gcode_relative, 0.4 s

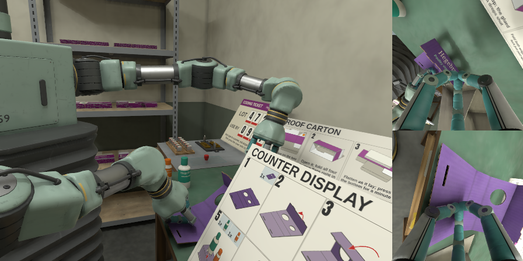R 401 242 24, 10 58 -81, 69 54 48, 0, tips 0 -3 145, 8 6 146, -6 7 145. L 529 411 143, -22 -26 -94, 60 72 -34, 0, tips 0 8 146, 7 -3 145, -7 -3 145. Base. Camera 730 -273 413, -50 84 -22, 86 52 3

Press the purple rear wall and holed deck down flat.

T1 G91 G1 X-3.7 Y-3.5 Z-10.5
